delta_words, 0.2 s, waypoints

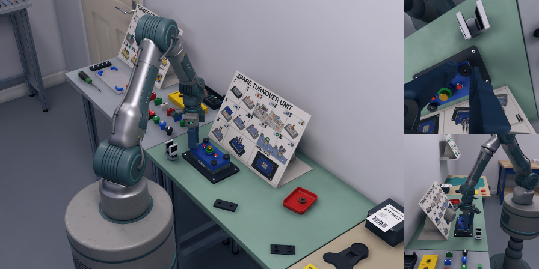R -61 1283 1751, 0 100 0, 12 0 99, 29. Base. Camera 2218, -1 58 81, 100 2 0

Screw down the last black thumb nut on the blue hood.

R left 8 up 1 ccw 30 tipleft 1 B500500500
